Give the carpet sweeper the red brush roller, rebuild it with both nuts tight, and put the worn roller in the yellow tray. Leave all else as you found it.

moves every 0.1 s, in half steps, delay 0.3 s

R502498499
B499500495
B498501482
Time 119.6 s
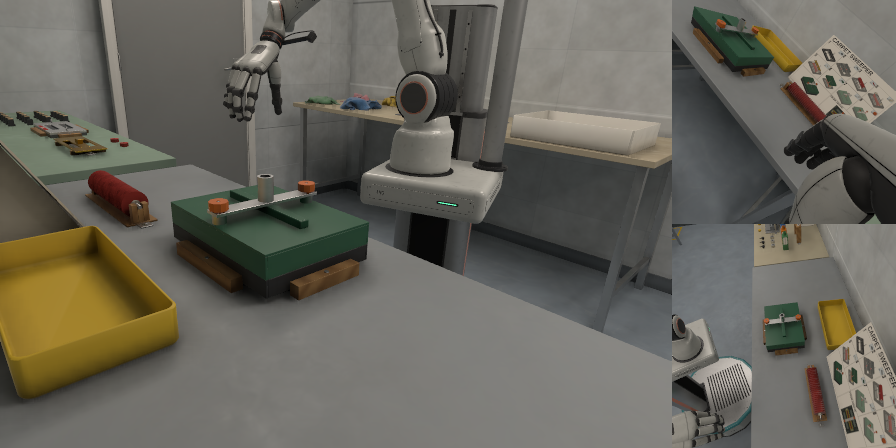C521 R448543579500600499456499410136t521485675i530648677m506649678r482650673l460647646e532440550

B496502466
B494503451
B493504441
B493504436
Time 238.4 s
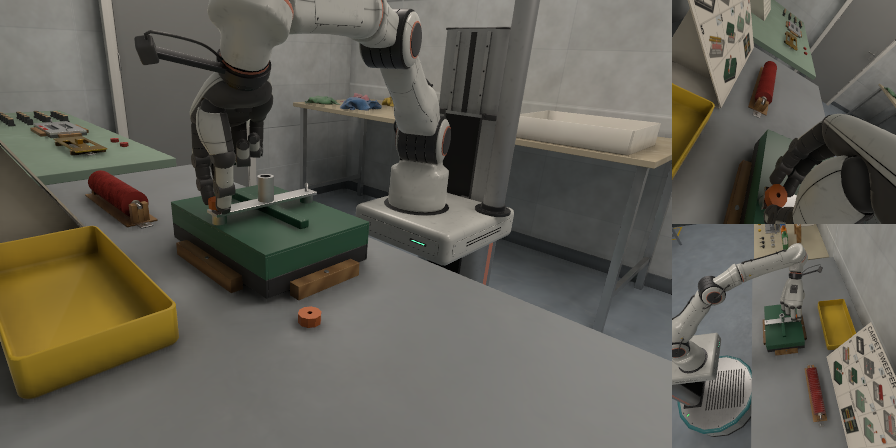C521 R459553411501600500456500590022t522544677i534589678m509586679r486557594l470556585e524495476

R500498503500460500500r500500496
R500498503499448498500t501509498m500495498r500501496l501501497
R501498502497444500500t500511497m500495498r500501496l500501497
R503498503498436501500r500501496l500501497
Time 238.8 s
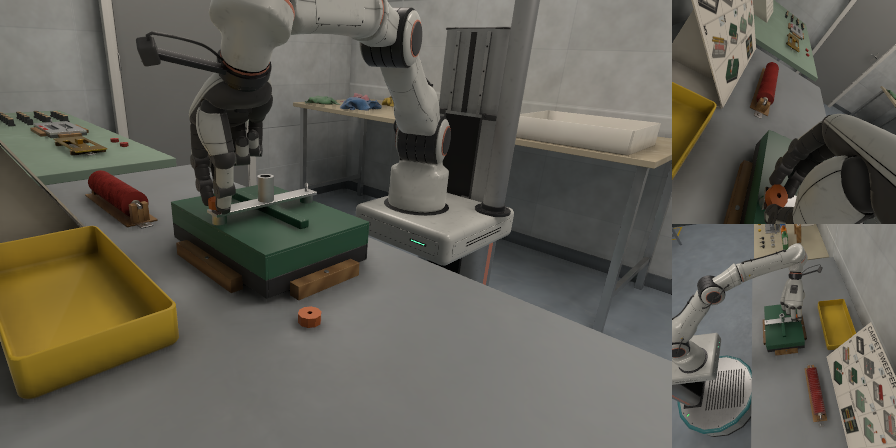C521 R458553411501600501451500587019t522545676i534587678m508584678r486557588l470556579e525493477

R503498503498426501500r499501496l500501497
R501498504497420500500l500501497
R501498504496416501500r499502498l500501498
R501498504496414501500
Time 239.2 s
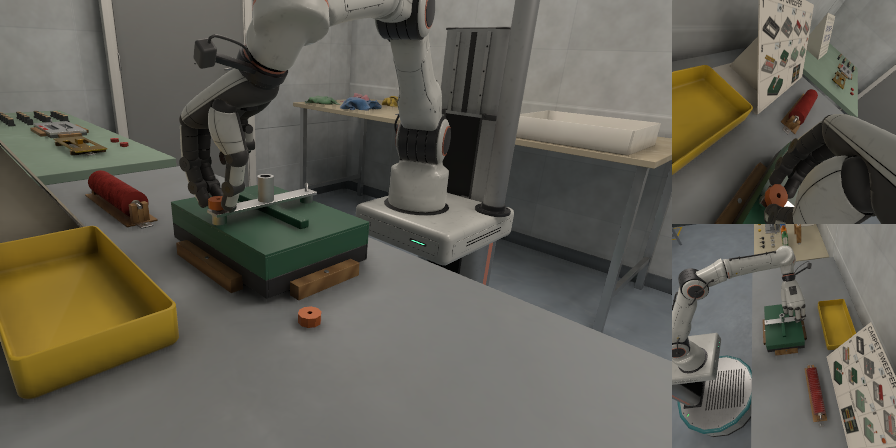C521 R458553411501600501419500559019t522545676i534587678m509584678r486558583l470558575e532480488

R501498504496418501500
R501498504496428501500r500502499
R503498503497434500500
R503498503497438500500
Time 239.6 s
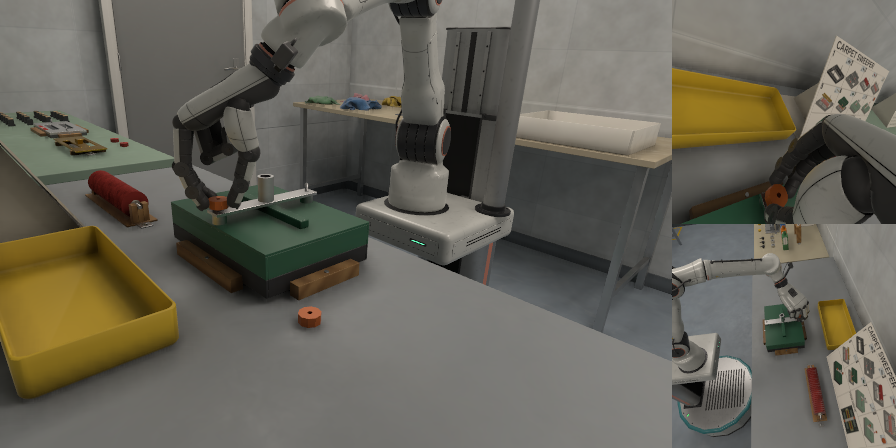C521 R458553411501600502400501499019t522545676i534588678m509584678r485559580l469559572e539469506

R501498504497446500500
R501498504497452500500
R501498504496454498500
R501498504496454498500
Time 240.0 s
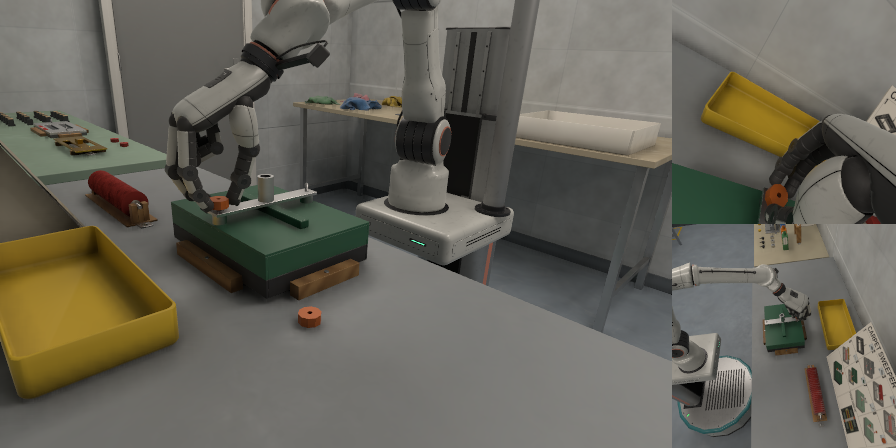C521 R458553411501600502414501449019t522545676i534588678m509584678r486561580l469559572e541465515

R500498503499454498500
R500498503499454498500
R500498503499452498500
R500498503499452498500
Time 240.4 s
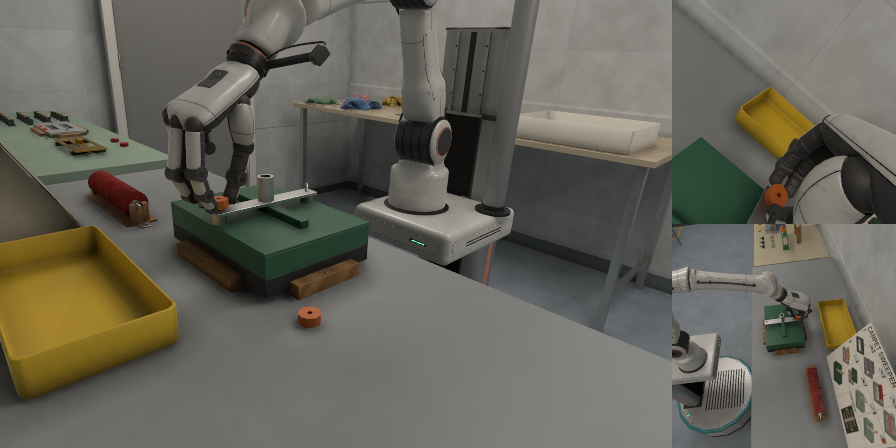C521 R457553411500600501441500419019t522545676i534588678m509584678r486561580l469559572e538465517

R500498503497452497500
R500498503497446497500
R500498503499438498500
R500498503500434497500
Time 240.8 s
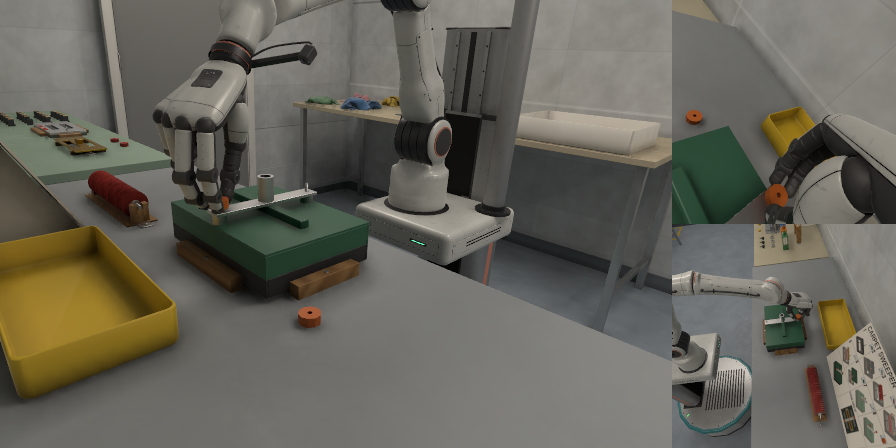C521 R457553411499600501470500405019t522545676i534588678m509584678r486561580l469559572e535467516

R498498501500430497500
R498498501500424497500
R500500500500420497500
R500500500502426496500
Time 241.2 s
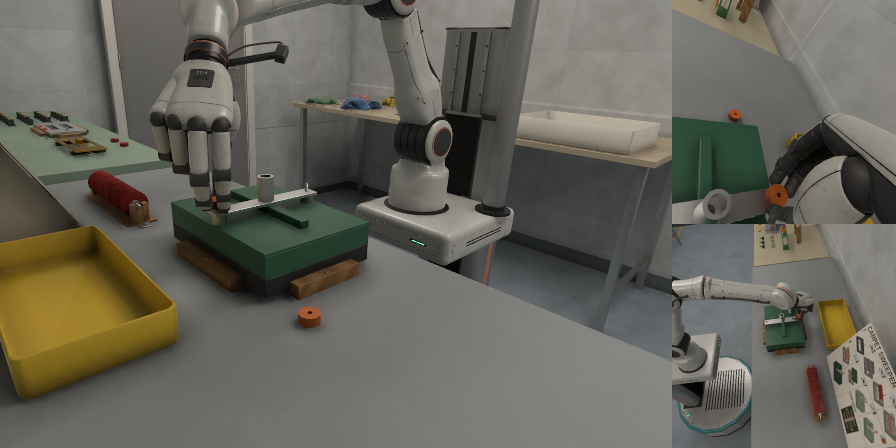C521 R457553411499600500515500401019t522545676i534588678m509584678r486561580l469559572e525471511

R501500502502434496500
R501500502503438497500
R500500500503450497500
R498500501503476497500
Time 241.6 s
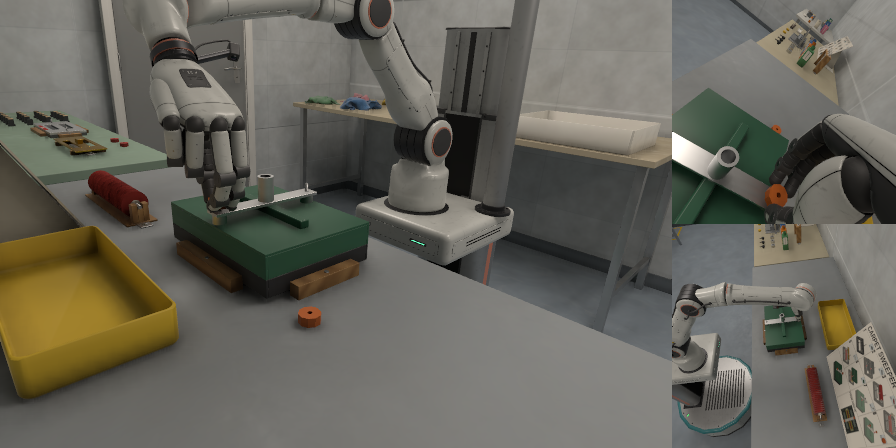C521 R457552411499600498571499429019t522545676i534588678m509584678r486561580l469559572e508487497

R500496503
R501492504
R500486503502500499500
R500480503t500506498i499495498m500495498
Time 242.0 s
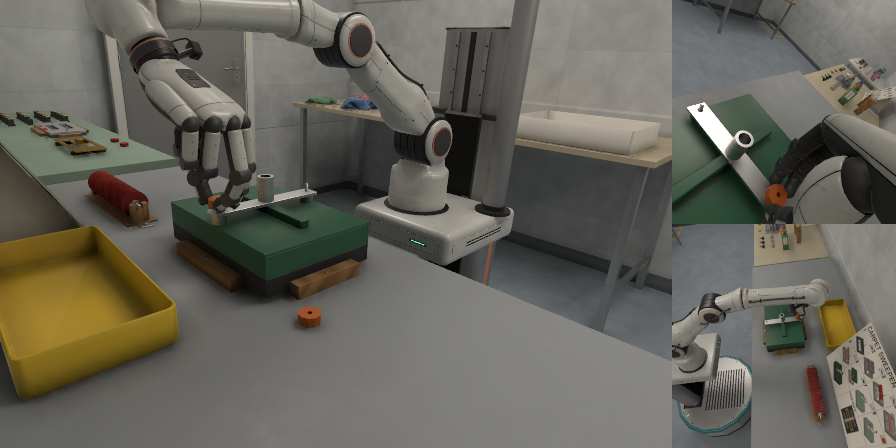C521 R457552410500600498588499453019t522545676i534588678m509584678r486561580l469559572e503496491

R500474503
R503470503m500496498
R503476503t501508498i499496499
R501486502
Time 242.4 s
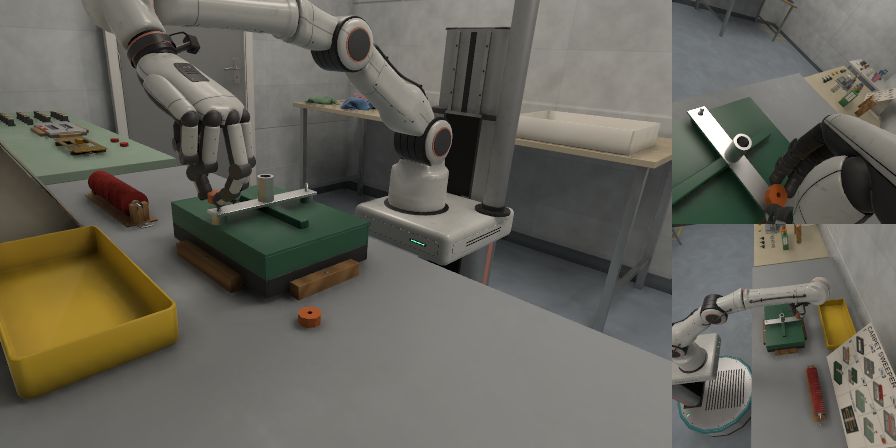C521 R457550410501600499588499453020t522545676i534587678m509584678r486561580l469559572e502497490

hold
hold
hold
R515494477500522500500
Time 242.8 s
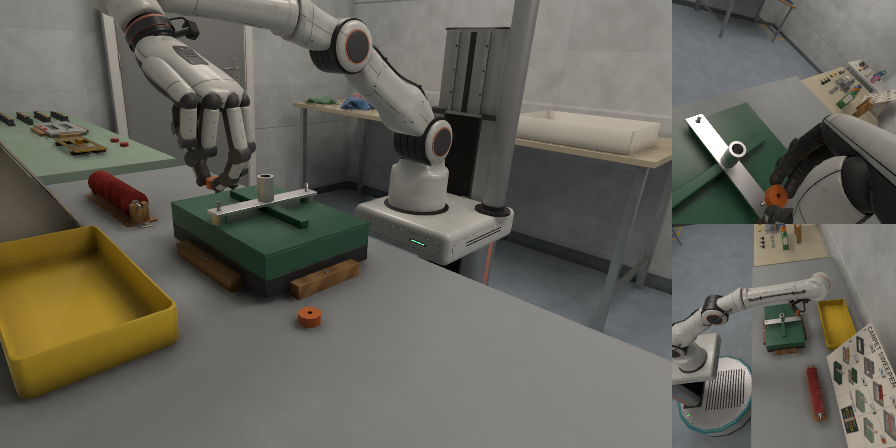C521 R457545411501600499588499453020t522544676i534587678m509583678r486561580l469559572e501499490

R526490450500548500500
R534494438500558500500
R532508438498560501500t500510498i499495499
R533516434497564503500t500512497i499494498m500495498
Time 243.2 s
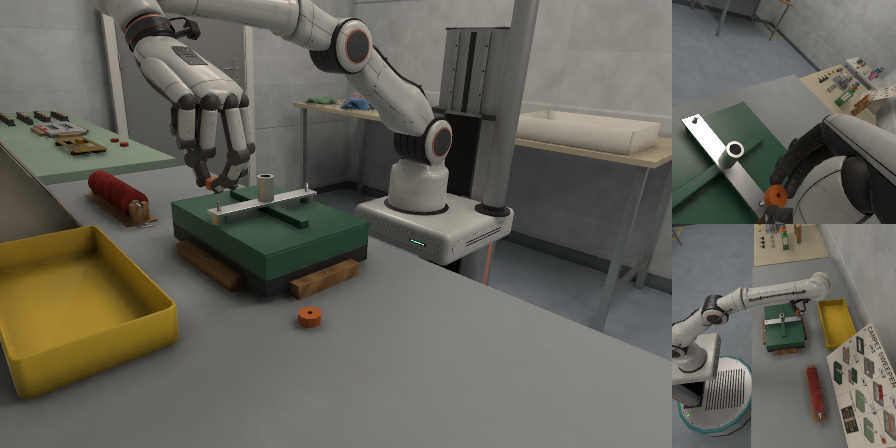C521 R459545407501600500582499443020t522544676i534587678m509583677r486561580l469559572e505494491

R536518431495566504500
R538520430493566504500
R536520434493566504500i499494499
R534522438495562504500
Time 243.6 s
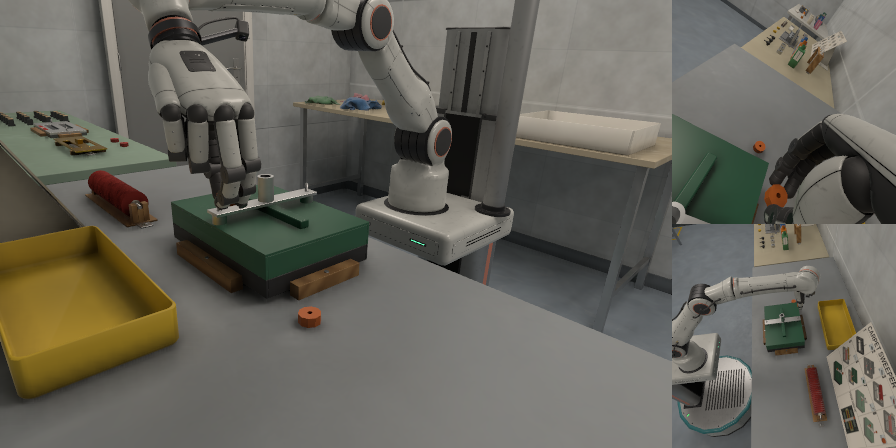C521 R465547395502600503553501415020t522544676i534587678m509583678r486561580l469559572e513486493

R533526442495556504500
R528532446495552504500
R526538450498548504500
R526548453498544504500
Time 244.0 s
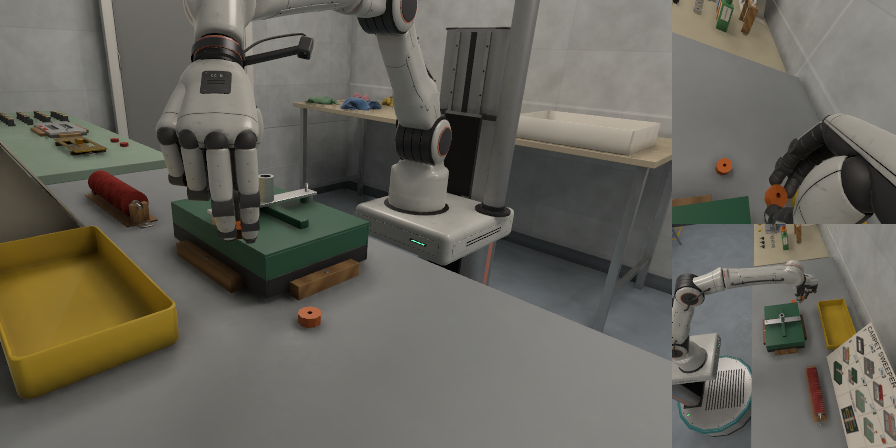C521 R473552380502600502507502400019t522544676i534587678m509583678r486561580l469559572e525479495

R526558456497542503500
R520564468497532503500
R512566480498518504500
R505554493498508504500
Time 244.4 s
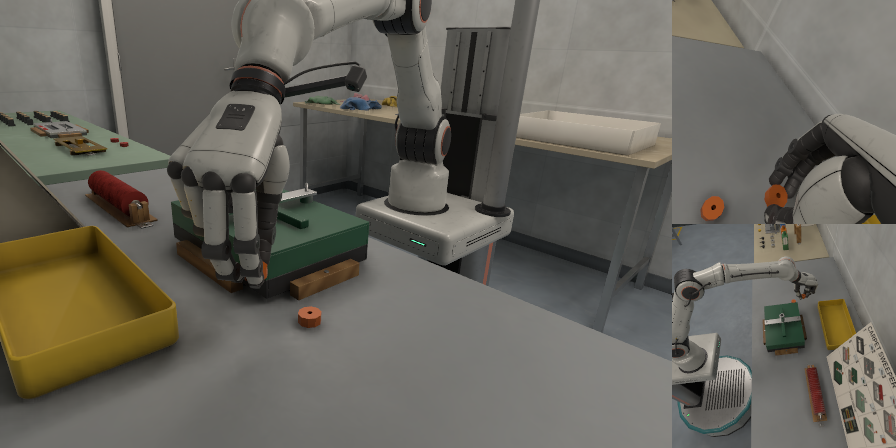C521 R479563367502600502466502406019t522544676i534587678m509583678r486561580l469559572e531480489

R503534500
R500516503
R500506503t501508498i499496498m500497499
Rt501509498i499496499m500496499
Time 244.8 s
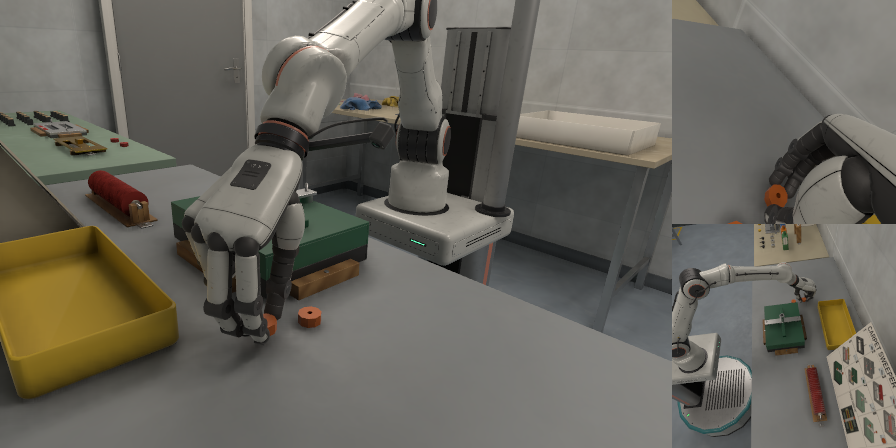C521 R481575363501600501455501411019t522544676i534587678m509584678r486561580l469559572e532482485

Rt501510497i499495498
Rt501509498i499495499
Rt500504499i500498499m500498499
Rt500499500i500501500m500501500
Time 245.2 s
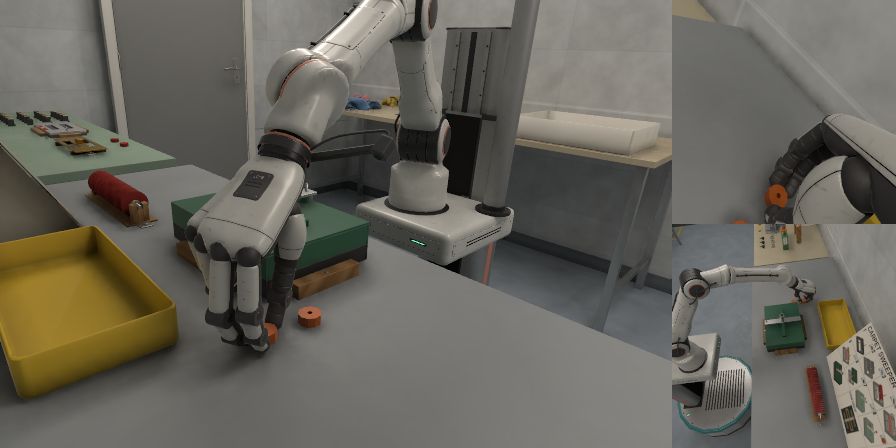C521 R481577363501600500454500411020t521544676i534587678m509584678r486561580l469559572e532482485

Rt500499500
Rt500498500i500502500m500502500
Rt500498500i500503500m500503500
Rt500495500i500506500m500506500r500500501l500500501
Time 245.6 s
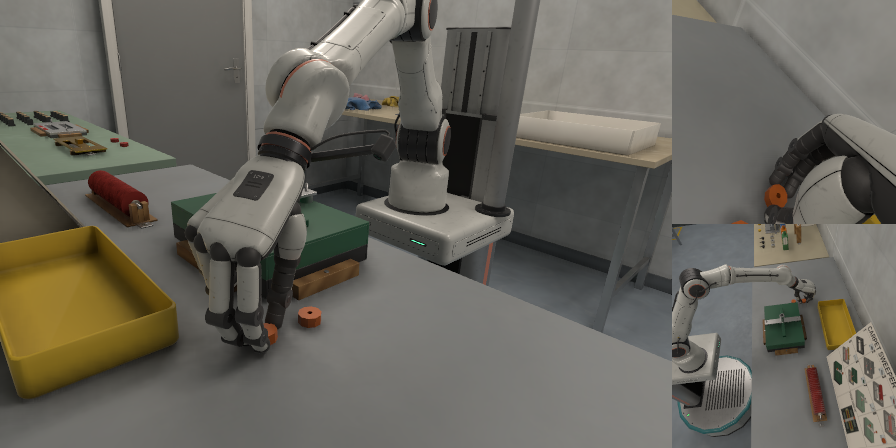C521 R481577363500600500454500411021t521544676i534588678m509584678r486561580l469559572e532482485

Rt500490500i500510500m500514499r500500504l500499502
Rt500489501i499510501m500514500r500499506l501497507
Rt500490501i499508500m500507500r500499506l501498505
R500498503m500499501r500497508l502497505
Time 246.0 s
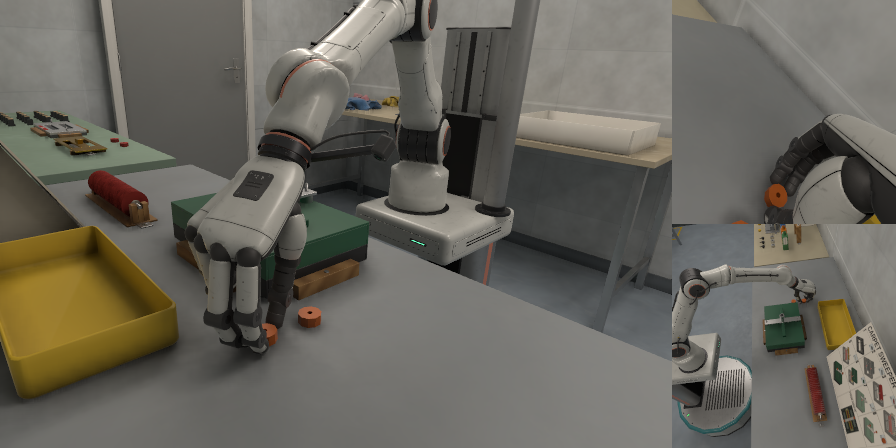C521 R481577363500600500454500411026t521542676i534590678m509588678r486561580l469559572e532482485

R498474507t500501500i501500500r500497508l501499507
R499438514500502500500t500510499i500496500m500498499r500498504l501500504
R497410531500506500500t501518497i500492499m500496498r500500497l500502499
R495408551500508500500t500499500i500500501m500499500r500500501l500500501
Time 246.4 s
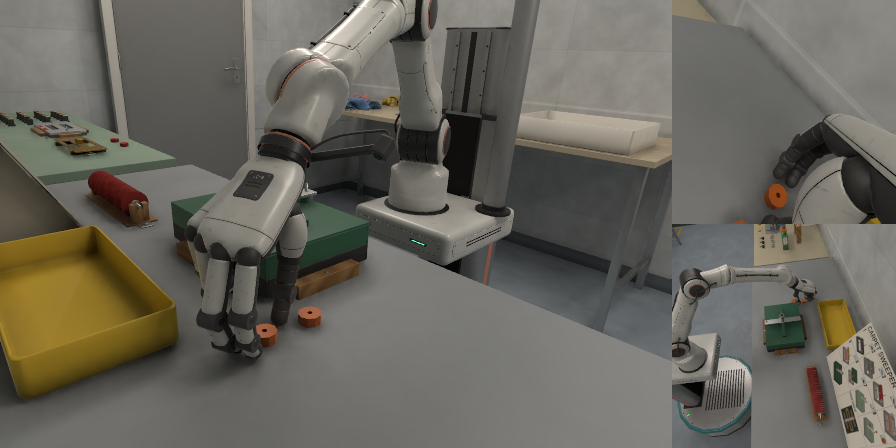C521 R481577363501600500455501411048t521530677i533601678m509599678r486558590l470555580e532482486

R492418569500510500500t500498500i500500501m500499500r500500502
R492428582502512499500t499493502m500502501r500500503l500500502
R490442591502514499500t500498501l500500501
R488454598502514499500
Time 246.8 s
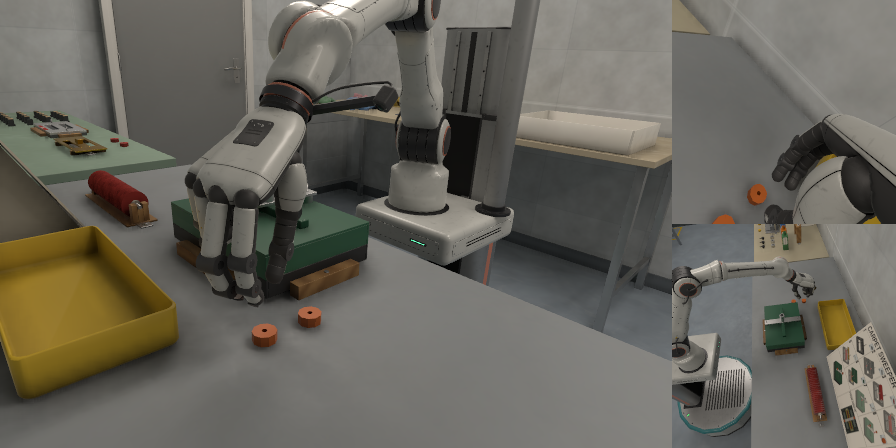C521 R480561369500600500451500413032t522543675i533596678m509595677r486557591l470556582e535476493

R489460603503514500500
R490462604504516499500i500501500
R490464604504516499500
R487466604504516499500
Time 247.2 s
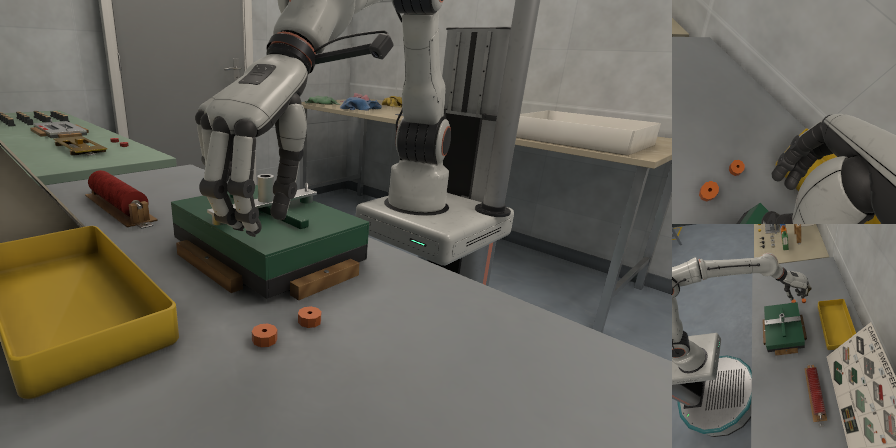C521 R478547390500600498441499419040t521536677i533597678m509597678r486557594l469555585e543466514

R489480603504516499500
R490496601504516499500
R493526576504512499500
R495550541
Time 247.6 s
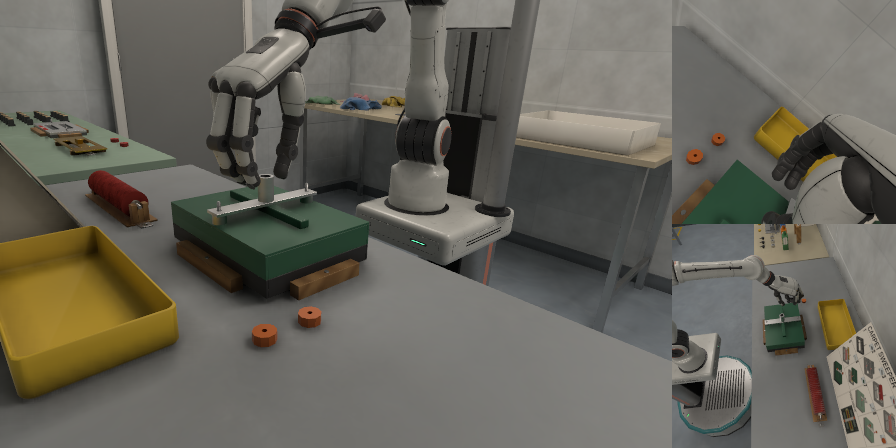C521 R476540410500600498433499426040t521536677i533597678m509597678r486557594l469555585e549462526

R498554517503502500500
R499538506
R500518503
hold
